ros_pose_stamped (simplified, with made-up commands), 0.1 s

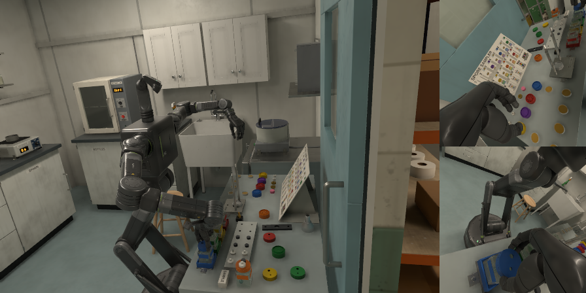R 337 -369 93, -1 0 -100, -65 76 1, 49, tips 15 13 125, 24 77 126, 7 77 126, -10 40 66, -21 39 59. L 351 415 303, 0 0 -100, -77 64 0, 27, tips 15 -26 125, 24 -67 125, 6 -68 125, -10 -40 66, -21 -39 60. Base. Camera 720 -1376 867, -25 92 -32, 97 23 -10
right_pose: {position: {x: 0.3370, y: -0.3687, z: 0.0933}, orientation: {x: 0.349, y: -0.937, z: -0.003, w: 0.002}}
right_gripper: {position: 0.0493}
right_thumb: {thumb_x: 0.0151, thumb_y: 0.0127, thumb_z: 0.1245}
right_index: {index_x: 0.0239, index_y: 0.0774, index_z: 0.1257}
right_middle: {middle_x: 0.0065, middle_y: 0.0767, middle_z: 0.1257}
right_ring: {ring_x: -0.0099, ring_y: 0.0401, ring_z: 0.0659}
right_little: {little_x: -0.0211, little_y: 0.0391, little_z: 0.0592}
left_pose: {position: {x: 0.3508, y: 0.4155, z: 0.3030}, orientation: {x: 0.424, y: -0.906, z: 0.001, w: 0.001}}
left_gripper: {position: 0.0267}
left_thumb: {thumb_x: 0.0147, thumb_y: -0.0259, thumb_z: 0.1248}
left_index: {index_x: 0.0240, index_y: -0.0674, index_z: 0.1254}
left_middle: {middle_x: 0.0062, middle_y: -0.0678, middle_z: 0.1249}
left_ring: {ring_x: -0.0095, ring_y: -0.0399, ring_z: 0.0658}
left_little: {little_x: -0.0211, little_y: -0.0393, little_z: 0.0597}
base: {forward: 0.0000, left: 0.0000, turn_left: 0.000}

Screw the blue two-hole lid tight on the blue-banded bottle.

right_pose: {position: {x: 0.3372, y: -0.3681, z: 0.0927}, orientation: {x: 0.200, y: -0.980, z: -0.003, w: 0.002}}
right_gripper: {position: 0.0322}
right_thumb: {thumb_x: 0.0175, thumb_y: 0.0461, thumb_z: 0.1165}
right_index: {index_x: 0.0221, index_y: 0.0626, index_z: 0.1227}
right_middle: {middle_x: 0.0056, middle_y: 0.0632, middle_z: 0.1207}
right_ring: {ring_x: -0.0100, ring_y: 0.0397, ring_z: 0.0634}
right_little: {little_x: -0.0211, little_y: 0.0391, little_z: 0.0573}
left_pose: {position: {x: 0.3510, y: 0.4153, z: 0.3030}, orientation: {x: 0.424, y: -0.906, z: 0.002, w: 0.001}}
left_gripper: {position: 0.0270}
left_thumb: {thumb_x: 0.0148, thumb_y: -0.0259, thumb_z: 0.1248}
left_middle: {middle_x: 0.0062, middle_y: -0.0679, middle_z: 0.1249}
left_ring: {ring_x: -0.0096, ring_y: -0.0398, ring_z: 0.0657}
left_little: {little_x: -0.0209, little_y: -0.0394, little_z: 0.0598}
base: {forward: -0.0001, left: -0.0001, turn_left: 0.000}
